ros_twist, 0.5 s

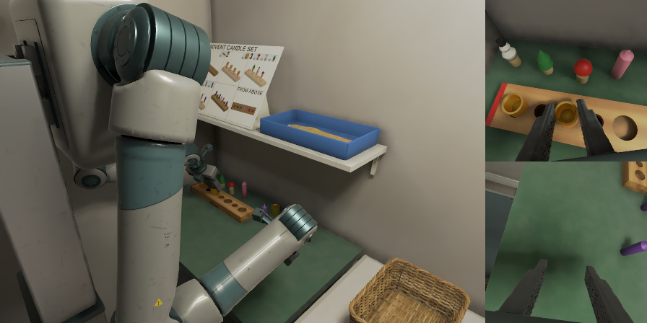R 336 -213 97, 18 47 -87, 98 1 21, 59. L 544 297 60, 55 18 -82, 32 -95 1, 34. Base. Camera -149 -649 705, 61 68 -41, 74 -67 0

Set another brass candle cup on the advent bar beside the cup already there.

right_twist: {linear: {x: 0.000, y: 0.000, z: 0.000}, angular: {x: 0.00, y: 0.00, z: 0.00}}
right_gripper: {position: 0.059}
left_twist: {linear: {x: 0.001, y: 0.001, z: -0.021}, angular: {x: 0.00, y: 0.00, z: 0.00}}
left_gripper: {position: 0.024}
cmd_vel: {linear: {x: 0.000, y: 0.000}, angular: {z: 0.000}}
